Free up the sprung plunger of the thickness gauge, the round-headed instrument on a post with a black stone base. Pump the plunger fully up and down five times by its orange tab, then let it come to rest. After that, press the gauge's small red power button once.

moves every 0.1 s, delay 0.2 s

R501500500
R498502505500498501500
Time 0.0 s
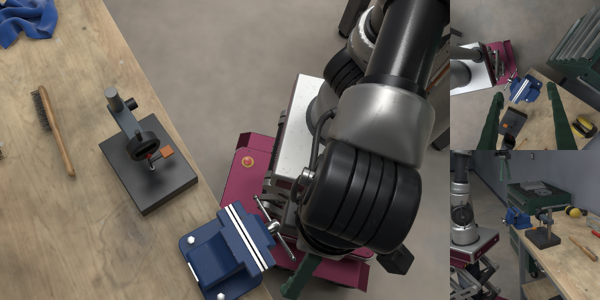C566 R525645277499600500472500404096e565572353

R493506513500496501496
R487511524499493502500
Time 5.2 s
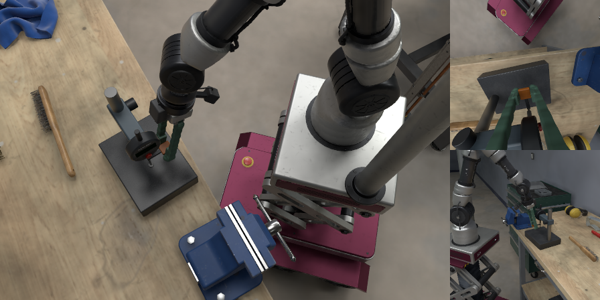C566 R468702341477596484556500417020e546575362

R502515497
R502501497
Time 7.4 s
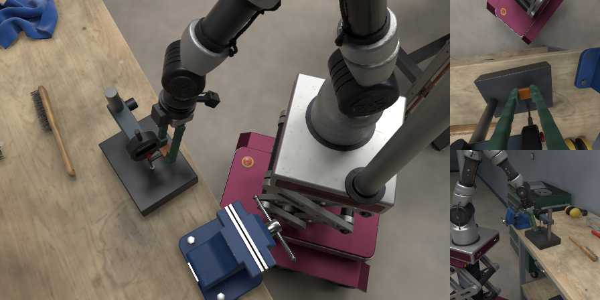C566 R468703341477596485556500417020e545575362

R502509497
R502516497e471510496
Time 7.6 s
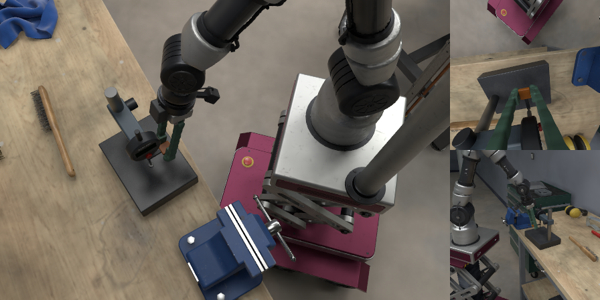C566 R468701341477596485556500417020e546575362

R502515497
R502502497
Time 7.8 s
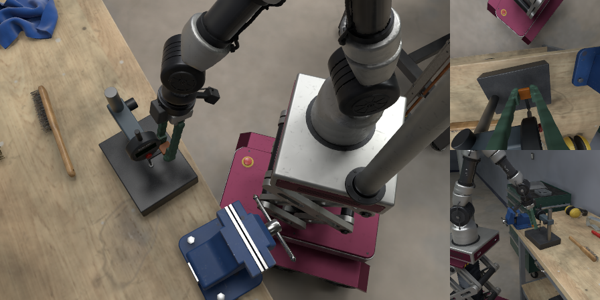C566 R468705341477596485556500417020e543576361

R502487497
R502480497
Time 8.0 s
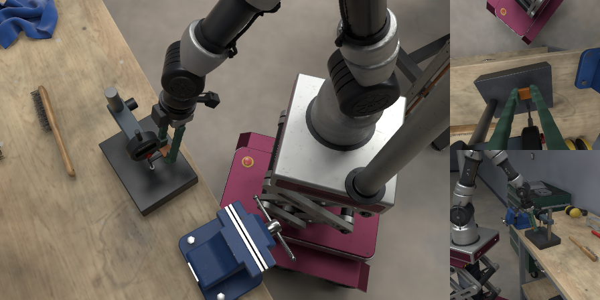C566 R468708341477596484556500417020e543576361

R502482497
R502496497
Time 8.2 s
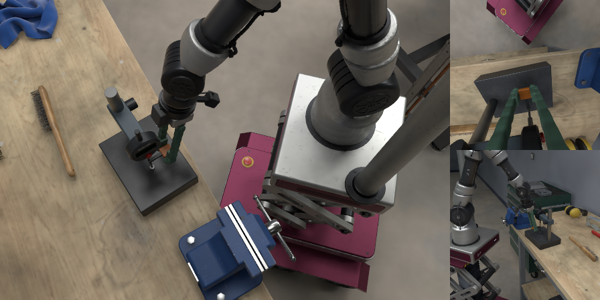C566 R468704341477596484556500417020e546575361

R502509497
R502515497
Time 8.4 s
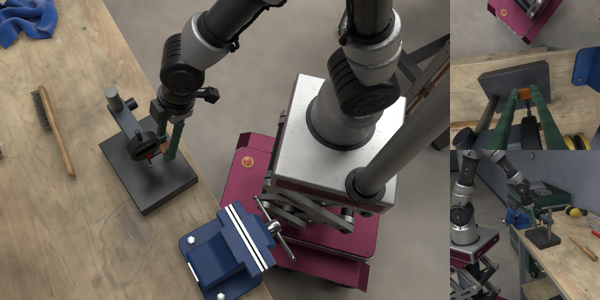C566 R468701341477596485556500417020e546575361

R502514497
R502507497
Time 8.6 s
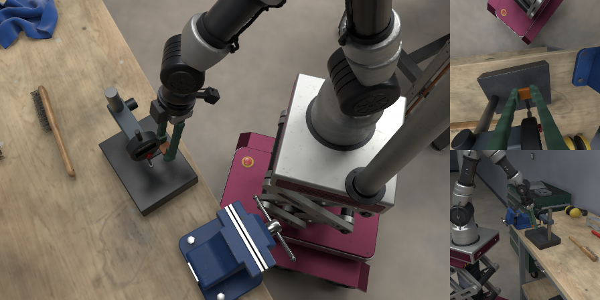C566 R468705341477596484556500417020e544576361

hold
hold
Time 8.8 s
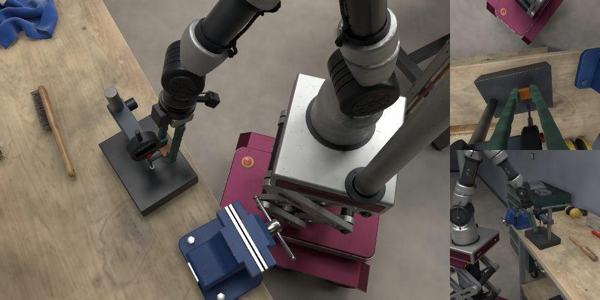C566 R468708341477596484556500417020e542577361

R502500497500500500518
hold
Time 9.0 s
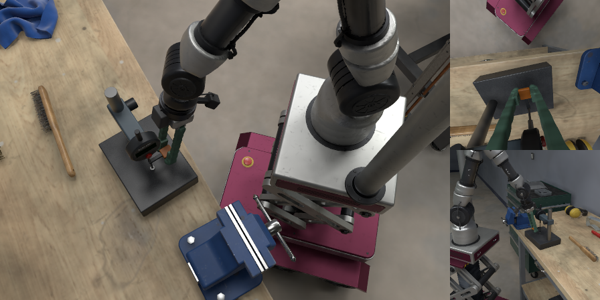C566 R468708341477596485556500417020e542577361

hold
hold
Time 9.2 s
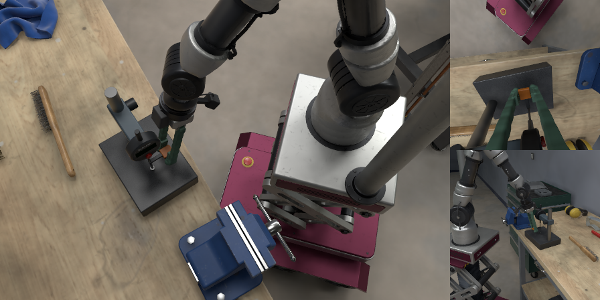C566 R468708341477596484556500417038e542577361

R502497500
R505489501502499501500
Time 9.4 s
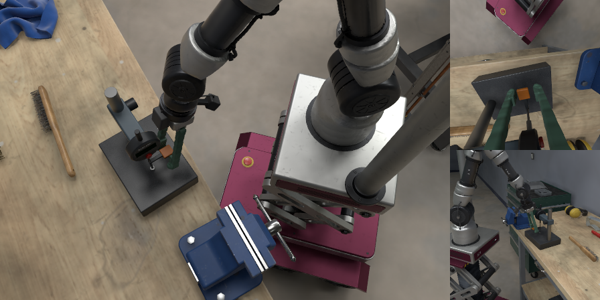C566 R468708341477596484556500417038e542577361

R508481503504498501481
R513476498509497502500
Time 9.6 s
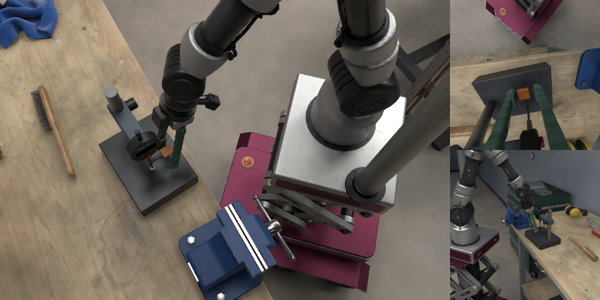C566 R468706341476596485557501418038e544576361

R516476493514495504463
R516478485516494505500
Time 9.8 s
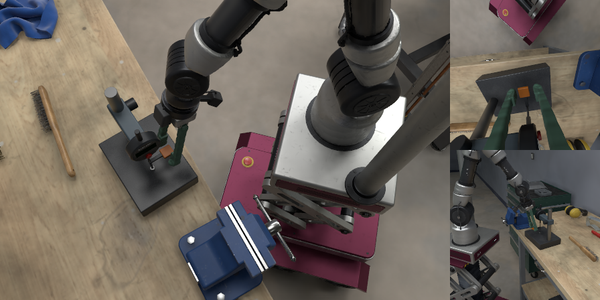C566 R470702342476596488558504418030e550574359

R514481481517494504500
R508485477517494504500
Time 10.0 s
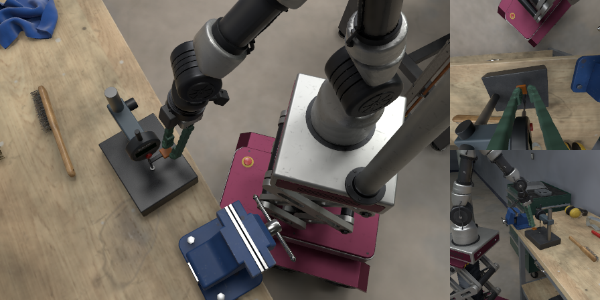C566 R474696339472596500562518423000e557573358

R501488473516494505500
R492492475516494505500
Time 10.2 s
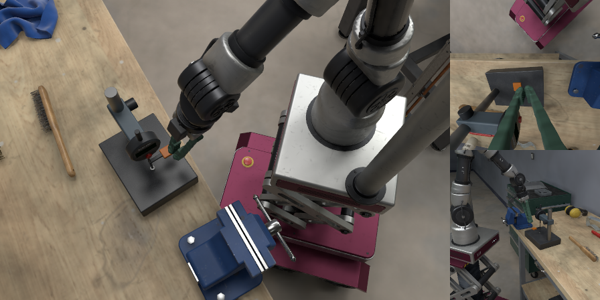C566 R475693334469595511564529429000e558573355

R483495480515495505500
R480498487510497503500
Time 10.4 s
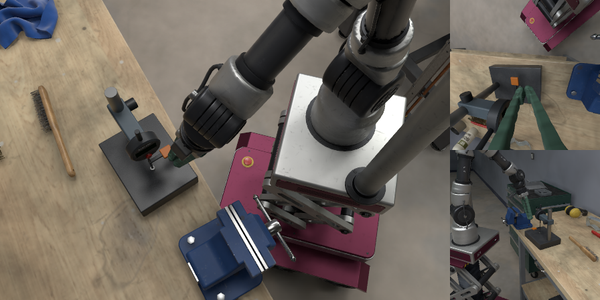C566 R474691330466592518566537434000e556574350

R483500494504498501500
R491500499
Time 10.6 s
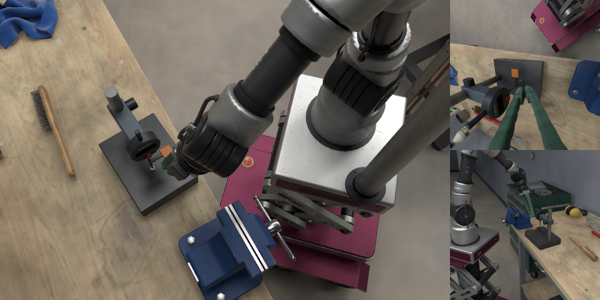C566 R470690326463589526567545441000e552576344

hold
R502499499500500501500
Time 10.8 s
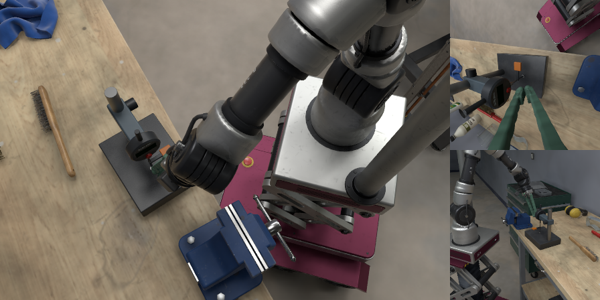C566 R466690325463589528567546442000e550577343

R502499499
hold
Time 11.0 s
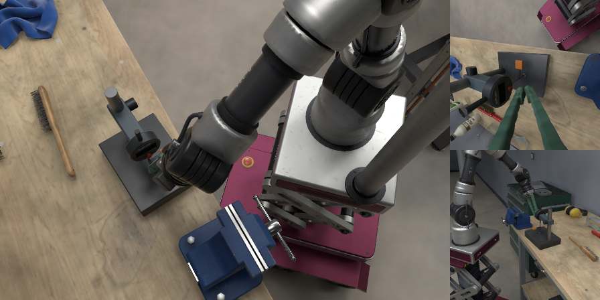C566 R466690325462589527567546442000e550577343

hold
hold
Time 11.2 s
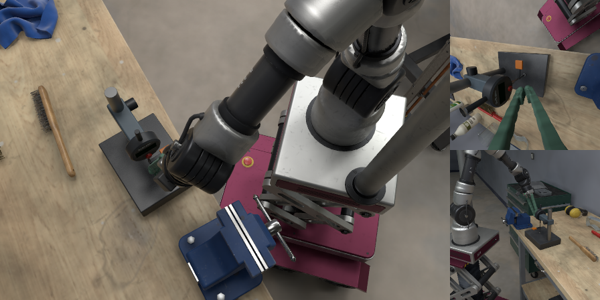C566 R466690325462588527567547442000e550577343

hold
R503501500
hold
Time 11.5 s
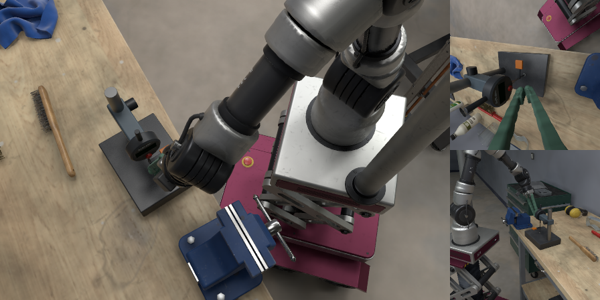C566 R466690325462588527567547442000e550577343

R502500499
hold
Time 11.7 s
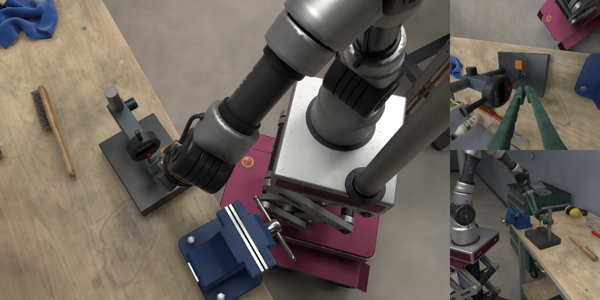C566 R466691325462588527567547442000e550577343

hold
R500500502
R498500505
R497500506
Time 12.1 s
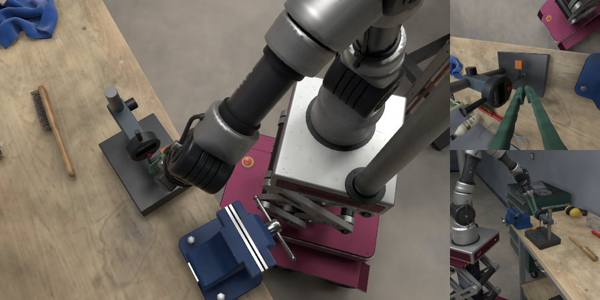C566 R466691325462588527567547442000e550577343

R498500506
R498499506
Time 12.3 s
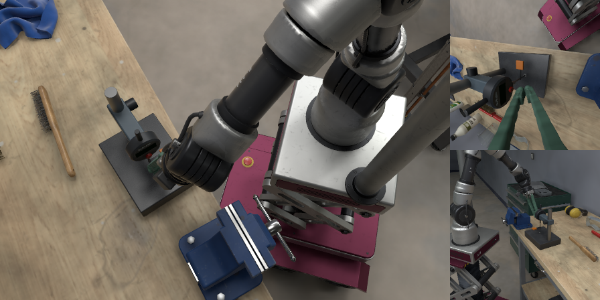C566 R465691327462588527567547442000e550577344

R498499505
R499500503
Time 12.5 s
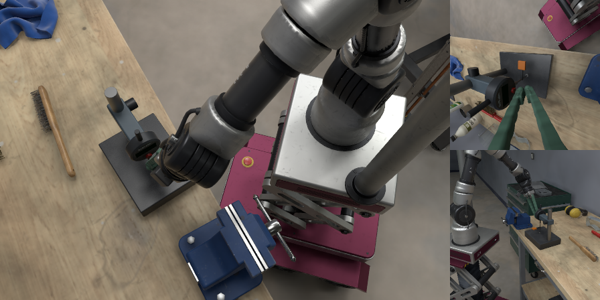C566 R464691328462588527567547442000e550577344

hold
hold
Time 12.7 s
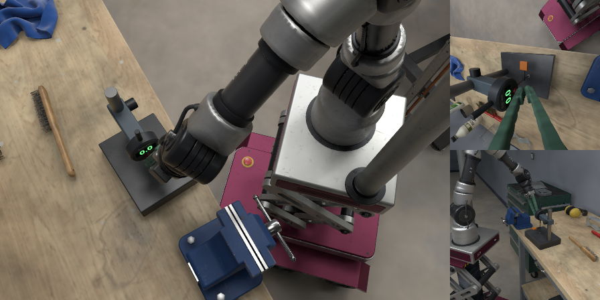C566 R463691329462588527567547442000e550577344

R504500496
R509498490
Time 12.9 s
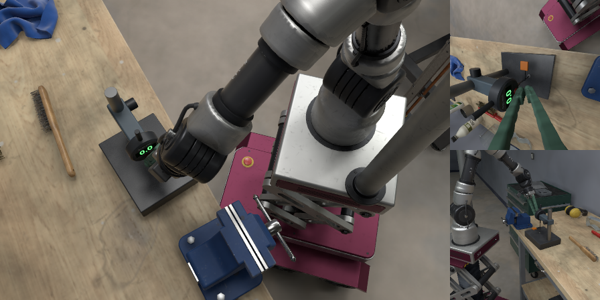C566 R463691329462588527567547442000e550577344

R515489484
R520479480500500500540
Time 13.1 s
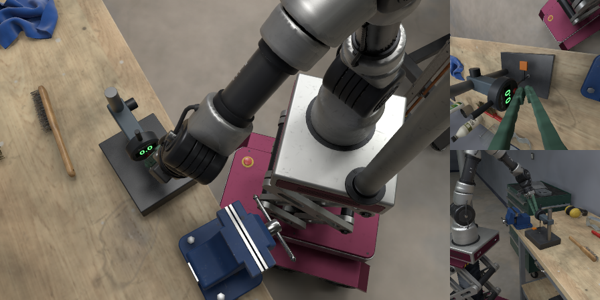C566 R465691328462588528567547442000e550576344

R524470477500500500540
R527466474500500500540
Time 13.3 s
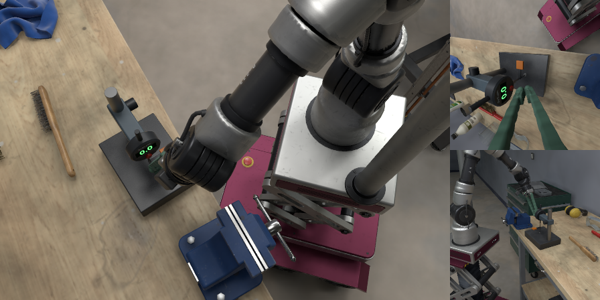C566 R470684322462588527567547442004e553575345

R526468475501500500540
R524472477501500499540
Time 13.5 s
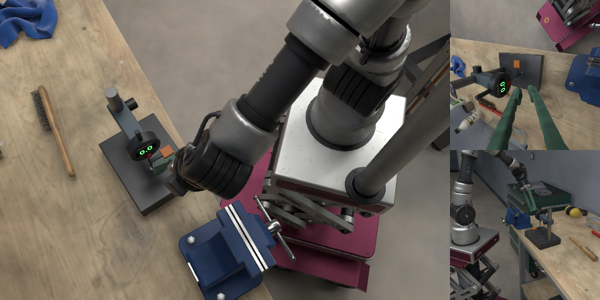C566 R474679318461588527567547442039e558574347

R517479482500500499540
R512487489500501500527
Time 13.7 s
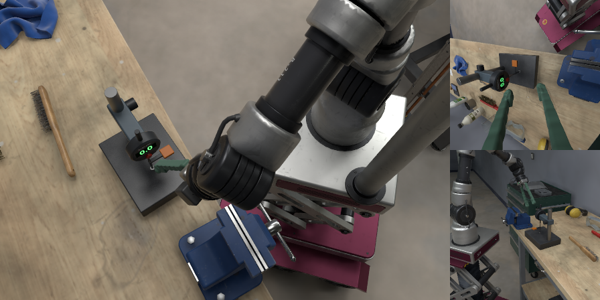C566 R479673313462588527567547443069e560574349

R507494495
hold
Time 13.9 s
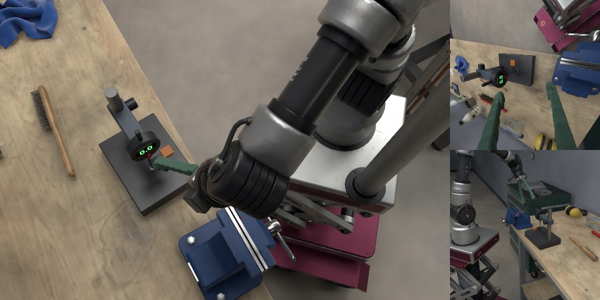C566 R481669310462588528567547442096e561573349

hold
hold
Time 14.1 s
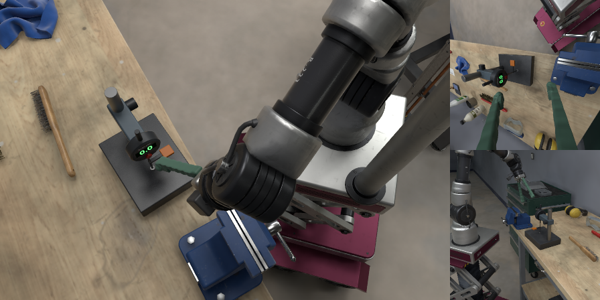C566 R481669310462588528567547442096e561573349

hold
hold
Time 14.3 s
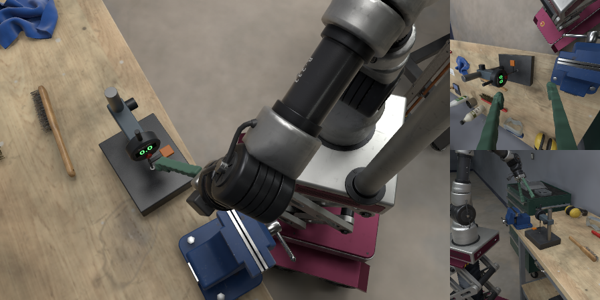C566 R481669310462588528567547442096e561573349

hold
hold
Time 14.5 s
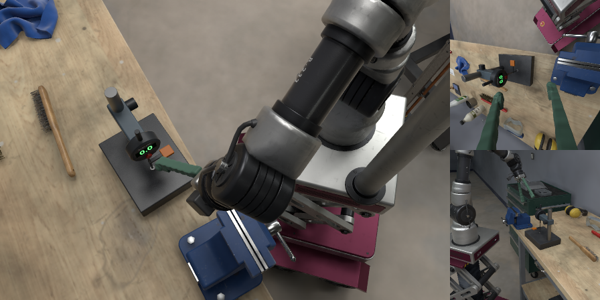C566 R481669310462588528567547442096e561573349

hold
hold
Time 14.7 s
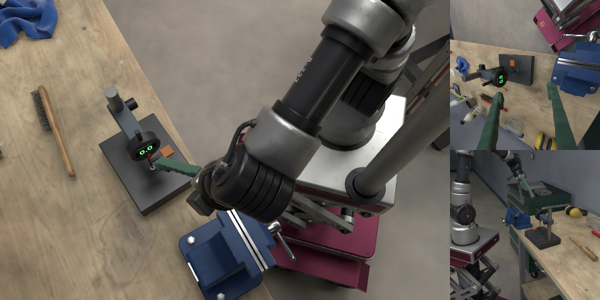C566 R481669310462588528567547442096e561573349

hold
hold
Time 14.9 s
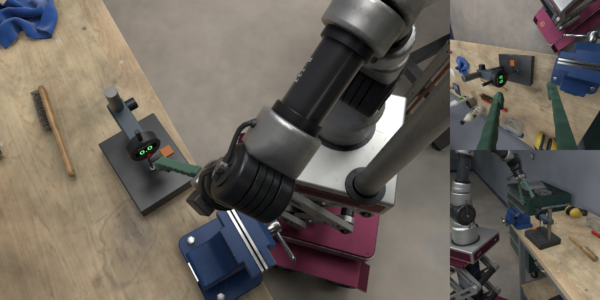C566 R481669310462588528567547442096e561573349

done
